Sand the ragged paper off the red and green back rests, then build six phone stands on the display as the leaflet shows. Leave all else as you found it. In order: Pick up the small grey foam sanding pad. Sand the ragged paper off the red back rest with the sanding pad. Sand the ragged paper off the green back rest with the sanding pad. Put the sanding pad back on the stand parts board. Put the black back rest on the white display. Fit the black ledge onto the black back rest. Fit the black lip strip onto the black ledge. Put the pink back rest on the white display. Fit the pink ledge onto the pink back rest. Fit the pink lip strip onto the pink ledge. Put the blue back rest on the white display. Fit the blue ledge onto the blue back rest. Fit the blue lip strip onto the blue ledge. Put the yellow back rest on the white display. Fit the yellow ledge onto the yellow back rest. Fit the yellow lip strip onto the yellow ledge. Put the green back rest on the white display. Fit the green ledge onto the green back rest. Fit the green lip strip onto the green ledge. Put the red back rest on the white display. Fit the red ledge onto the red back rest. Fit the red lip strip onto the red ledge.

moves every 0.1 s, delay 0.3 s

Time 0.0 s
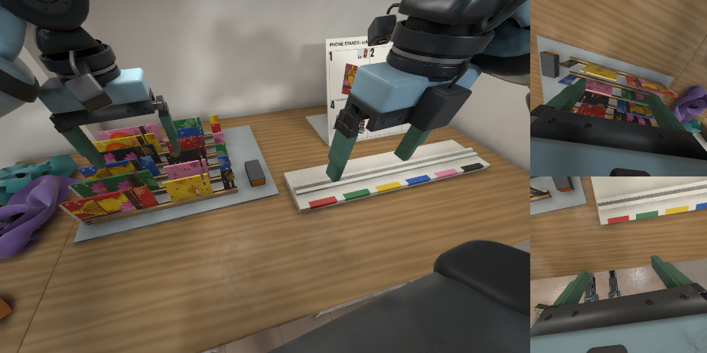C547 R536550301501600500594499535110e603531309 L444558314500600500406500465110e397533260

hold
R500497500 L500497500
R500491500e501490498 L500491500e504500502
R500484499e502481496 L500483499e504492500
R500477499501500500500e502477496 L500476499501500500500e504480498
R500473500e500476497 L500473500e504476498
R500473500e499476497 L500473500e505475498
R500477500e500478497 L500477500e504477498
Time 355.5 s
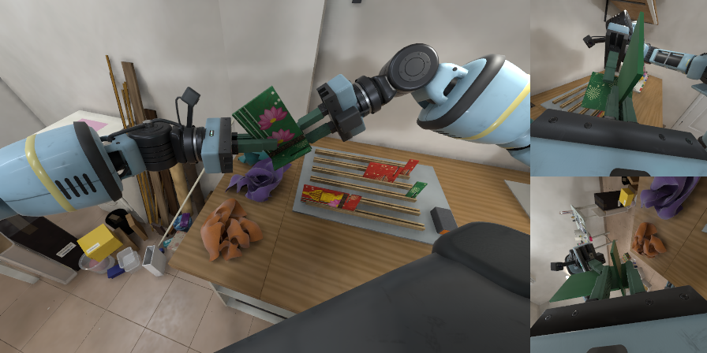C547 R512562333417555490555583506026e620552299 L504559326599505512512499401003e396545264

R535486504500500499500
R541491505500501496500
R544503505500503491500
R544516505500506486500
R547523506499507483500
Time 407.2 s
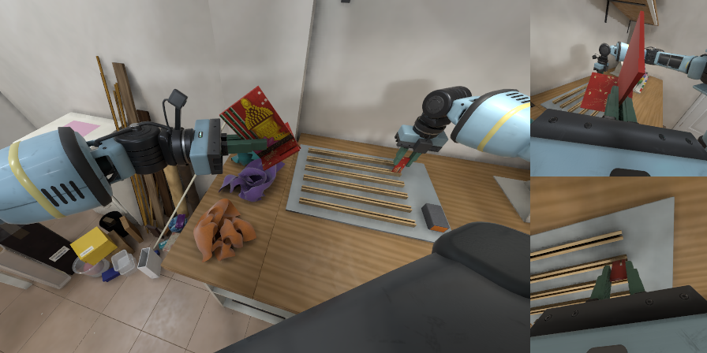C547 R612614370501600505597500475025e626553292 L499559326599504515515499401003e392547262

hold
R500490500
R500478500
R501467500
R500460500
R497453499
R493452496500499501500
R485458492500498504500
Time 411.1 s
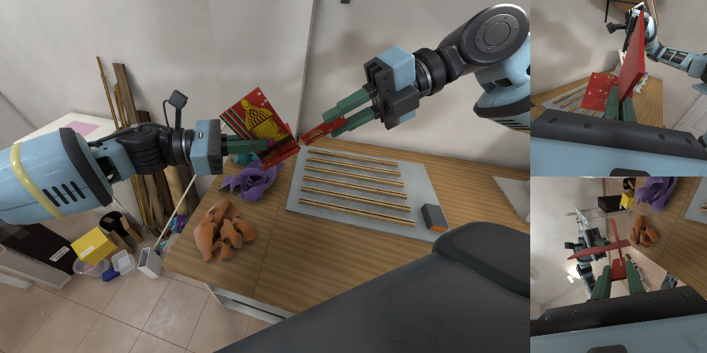C547 R524551326416554492554584508025e629546289 L499560326599504515515499401003e392548262

R492505498
hold
hold
R501500500
hold
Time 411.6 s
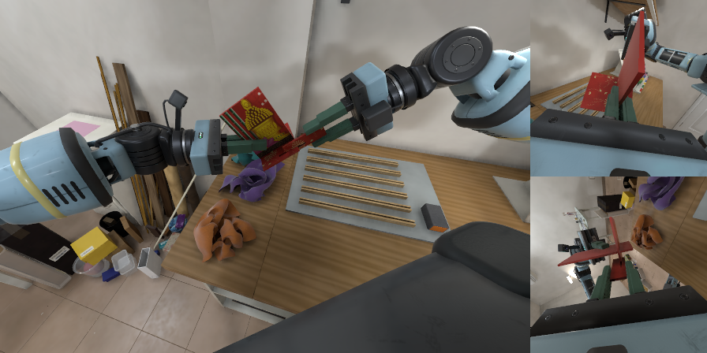C547 R518555325416554492554584508025e627547292 L499560326599504515515499401003e392548262

hold
R501501500
hold
R500500500
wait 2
R496503500
R492506499
R490507499
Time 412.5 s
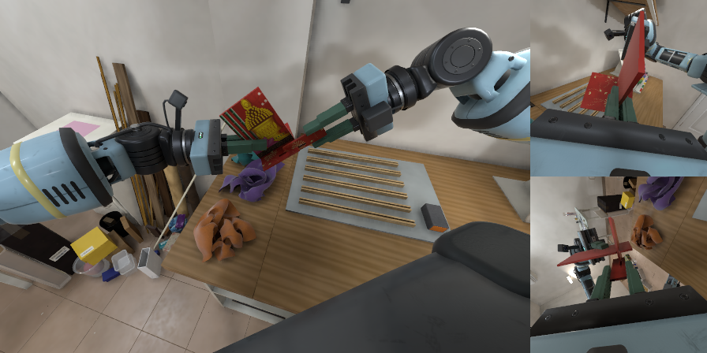C547 R518555325416554492554584508025e627547291 L499560326599504515515499401003e392548262

R491505499500501501500
R494503499
hold
hold
hold
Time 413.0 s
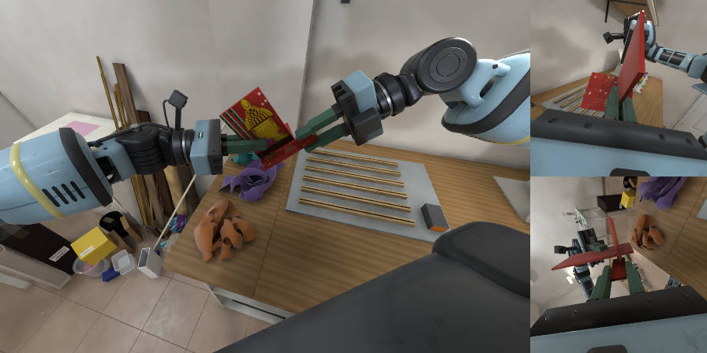C547 R514558324416554493553584508025e625548293 L499560326599504515515499401003e392548262

R494504499
R488508498
R486510498
R487509498
R489507499
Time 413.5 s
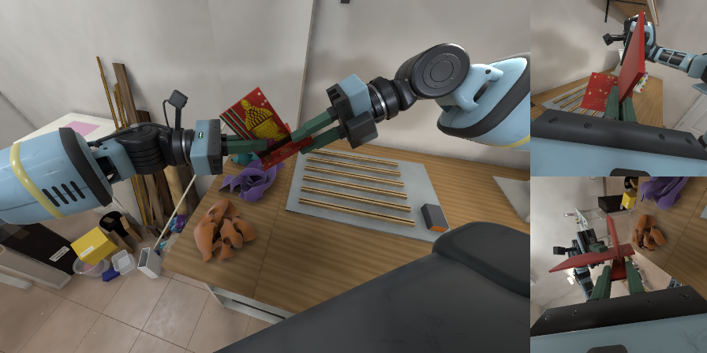C547 R511559324416554493553584508025e624549295 L499560326599504515515499401003e392548262

R491505499
R495503500
hold
hold
hold
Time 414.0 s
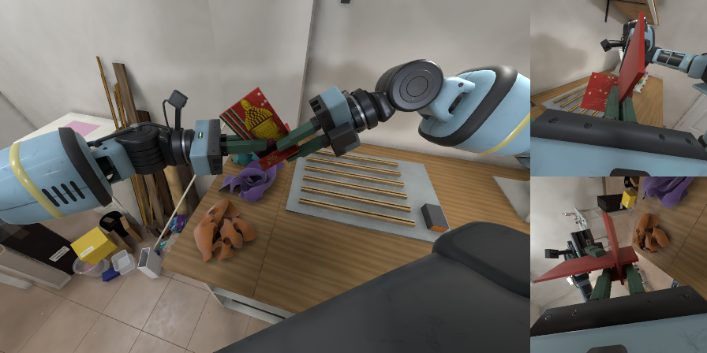C547 R506563323416554493553584508025e621551298 L499560326599505515515499401003e392547262

R502499500
R505497501
hold
hold
hold
R501499501500500500523
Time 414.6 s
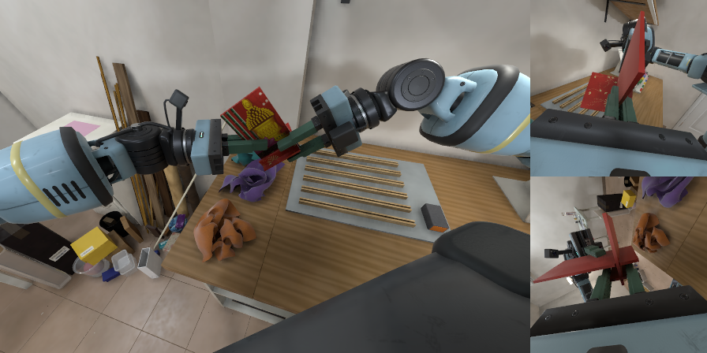C547 R507562323416554492553584508025e621551298 L499560326599504515515499401003e393547262

hold
hold
R501499500
R502498500
R508495501
R516490502
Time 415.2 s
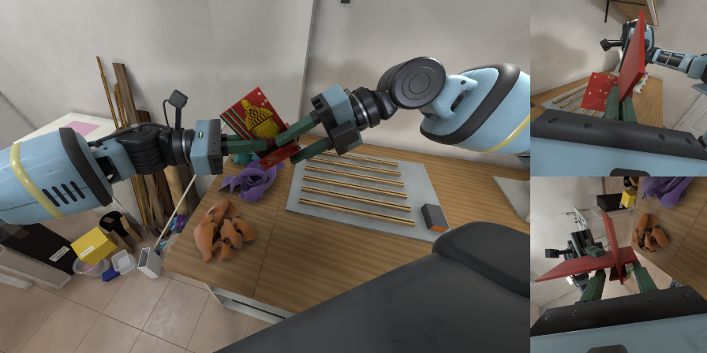C547 R507562323416554492553584508048e622551297 L499560326599504515515499401003e392548262

R523484502
R526479501
R517480500
R506484499500499499500
R501491499 L501502504497499503500
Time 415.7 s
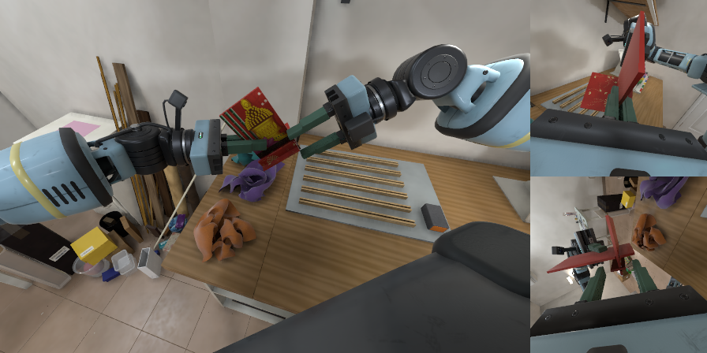C547 R515556324416554492553584508048e627548292 L499560326599504515515499401003e392548262

R500497500 L504504508494500506500
L507506509492500508500
L508508510491500510500
L506508509492500509500
L504509508493500508500
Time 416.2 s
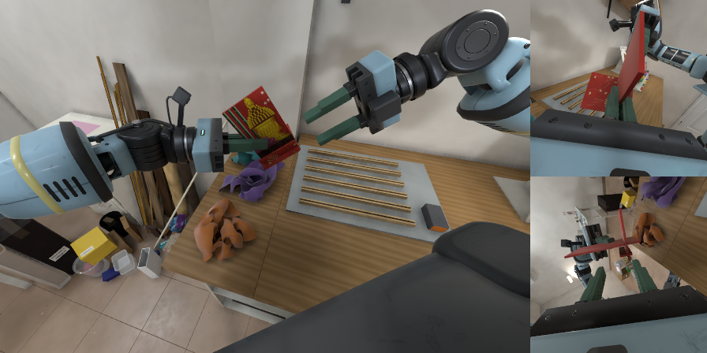C547 R519551324417555492554584508048e627547292 L500561329598511514515494401003e396542264

L504512508492499508500
L506513508491499509500
L505512507492500508500
L503509505494500506500
hold
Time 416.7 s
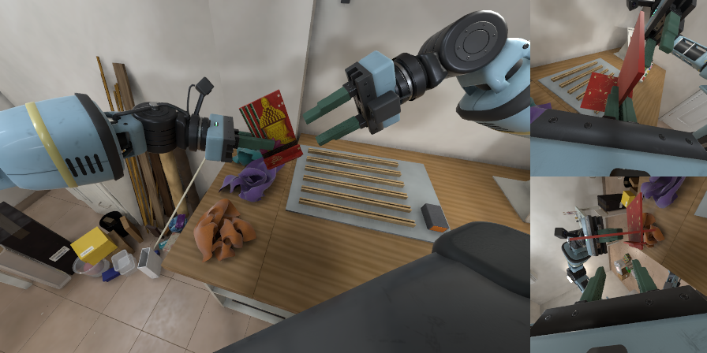C547 R519551324417555492554584508048e627547292 L503567333595529512518480404003e405532269

L500501501
hold
hold
hold
B499497496
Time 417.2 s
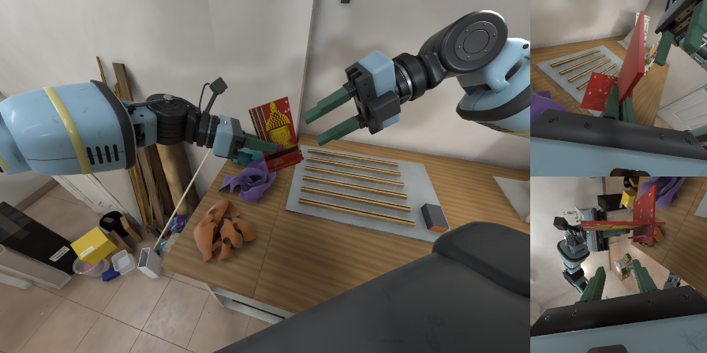C547 R519551324417555492554584508048e627547292 L504570335593537509519475405003e408530270

B497493490
B495488483
B493483476
B490479470
B488475464
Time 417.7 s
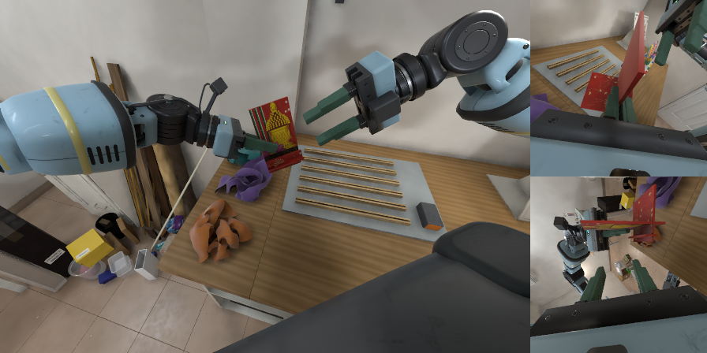C547 R519551324417555492554584508048e627547292 L504570335593537509519475405003e409530270

B487471459
B486469456
B485467453
B485466450
B484465449
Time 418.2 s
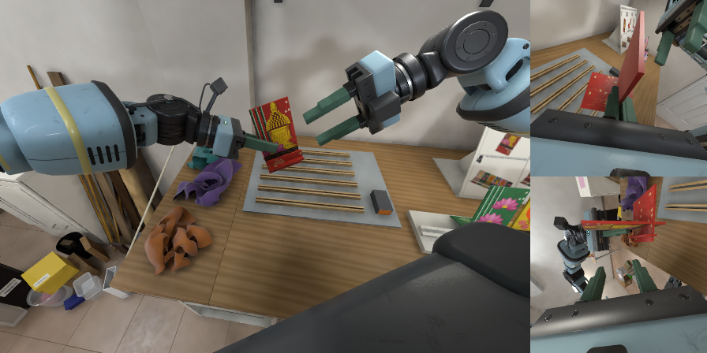C547 R519551324417555492554584508048e627547292 L504570335593537509519475405003e408530270

B483465449
B484465450
B485466451
B486468454
B487471458
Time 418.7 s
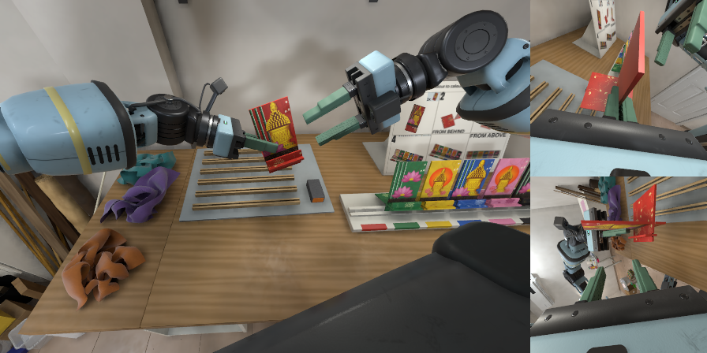C547 R519551324417555492554584508048e627547292 L504570335593537509519475405003e408530270

B488474463
B490478468
B492482474
B494486480
B496491487
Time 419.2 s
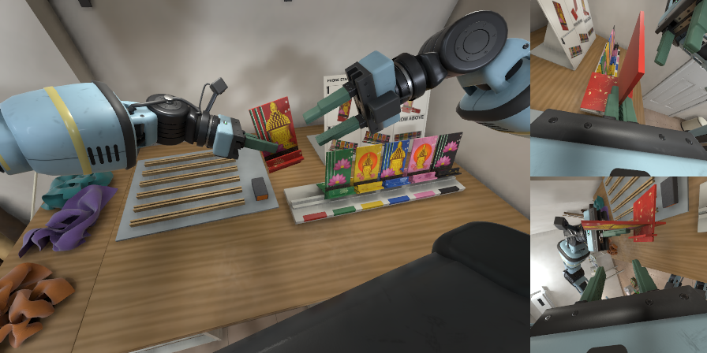C547 R518551324417554492554584508048e626547292 L504570335592537509519475405003e408530270

hold
hold
hold
hold
hold
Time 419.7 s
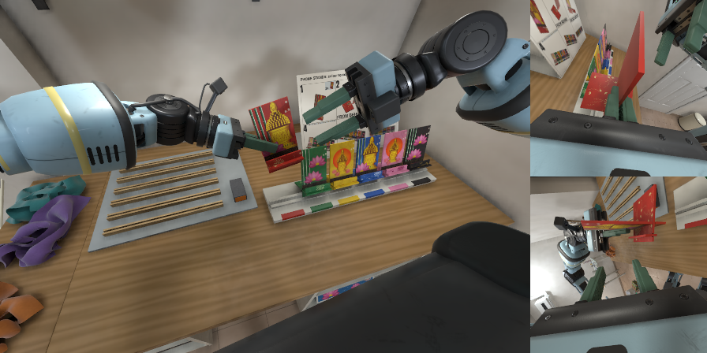C547 R519551324417555492554584508048e627547292 L504570335593537509519475405003e408530270

hold
hold
hold
L501506501497500503500
L503512503493500506500
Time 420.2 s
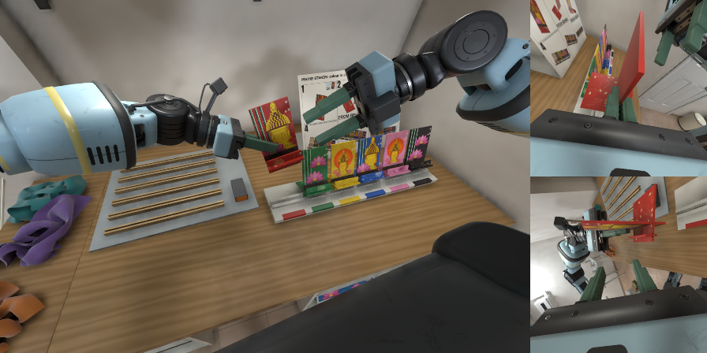C547 R519551324417555492554584508048e627547292 L504570335593537509519475405003e408530270

L504515504492499507500
L503516505492499507500
L503516506493500507500
L504518506493500507500
L504523504494500505500
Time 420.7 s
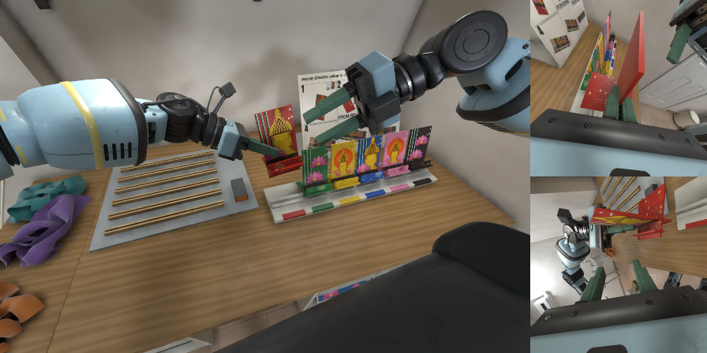C547 R519551324417555492554584508048e627547292 L505576337588546505523466409003e415528273

L503528503496500503500
L501529502
L500530501e505517503
L500530500
L501528500
